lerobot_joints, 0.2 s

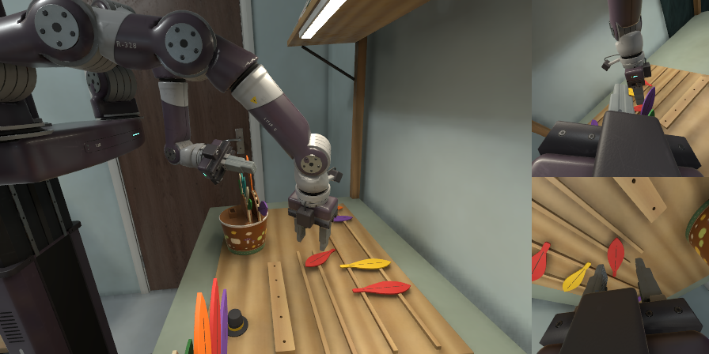R joints -3 78 8 54 25 38 110, 586 -104 93, 5 27 -96, -80 59 12, 47. L joints -30 26 77 82 1 -87 -41, 452 -32 258, 86 -48 -14, -45 -62 -64, 0. Torso joints 886. Base. Camera 474 -621 413, 2 96 -30, 100 -5 -6
{"right_j1.pos": -2.8, "right_j2.pos": 78.1, "right_j3.pos": 8.5, "right_j4.pos": 54.2, "right_j5.pos": 25.2, "right_j6.pos": 38.3, "right_j7.pos": 110.2, "right_grip.pos": 50, "left_j1.pos": -29.9, "left_j2.pos": 25.9, "left_j3.pos": 76.9, "left_j4.pos": 82.3, "left_j5.pos": 0.8, "left_j6.pos": -87.0, "left_j7.pos": -40.6, "left_grip.pos": 0, "t1.pos": 886.4, "forward.pos": 0.0, "left.pos": 0.0, "turn_left.pos": 0.0}

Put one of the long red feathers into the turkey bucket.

{"right_j1.pos": -5.6, "right_j2.pos": 85.9, "right_j3.pos": 5.2, "right_j4.pos": 47.5, "right_j5.pos": 19.2, "right_j6.pos": 36.9, "right_j7.pos": 123.1, "right_grip.pos": 50, "left_j1.pos": -29.9, "left_j2.pos": 26.0, "left_j3.pos": 76.9, "left_j4.pos": 82.3, "left_j5.pos": 0.8, "left_j6.pos": -87.1, "left_j7.pos": -40.6, "left_grip.pos": 0, "t1.pos": 886.5, "forward.pos": 0.0, "left.pos": 0.2, "turn_left.pos": 0.0}
